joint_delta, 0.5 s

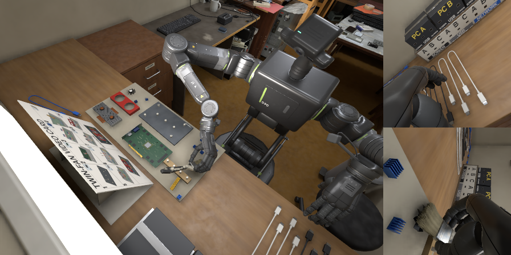R joints 122 46 -116 127 30 -41 19, 546 -90 853, 76 -13 -64, 18 98 1, 33, tips 15 23 124, 20 71 125, 3 70 125, -12 65 121, -28 68 109. L joints 99 73 -50 133 81 -97 55, 420 282 958, 0 0 -100, -100 0 0, 96, tips 15 12 123, 21 -106 124, 4 -106 125, -13 -107 122, -28 -104 102. Torso joints 144. Base. Camera 829 60 1531, -48 -33 -81, -66 75 9

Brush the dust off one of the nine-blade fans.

R510531490516499510487485t501531489i500485496m501488495r500498499l500500500 L504499502500504496501500 T498 B500500500
